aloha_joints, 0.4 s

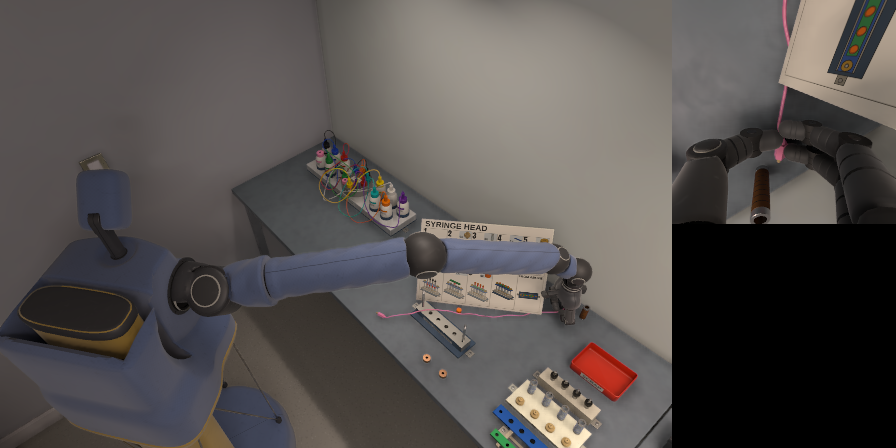R joints -52 108 -16 39 -20 54 76, 452 -1228 11, 17 -5 -98, 96 24 15, 0, tips 0 -13 162, 15 3 160, -15 11 161. Torso joints 608. Base. Camera -585 -845 1402, 67 24 -70, 23 -97 -10
[-0.907, 1.882, -0.282, 0.686, -0.353, 0.945, 1.332, 0.00, 0.000, -0.013, 0.162, 0.015, 0.003, 0.160, -0.015, 0.011, 0.161, 0.608, 0.000, 0.000, 0.000]

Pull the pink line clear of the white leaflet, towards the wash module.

[-0.965, 1.879, -0.248, 0.647, -0.328, 0.970, 1.347, 0.00, 0.000, 0.012, 0.141, 0.015, -0.012, 0.148, -0.015, -0.012, 0.148, 0.608, 0.000, 0.000, 0.000]
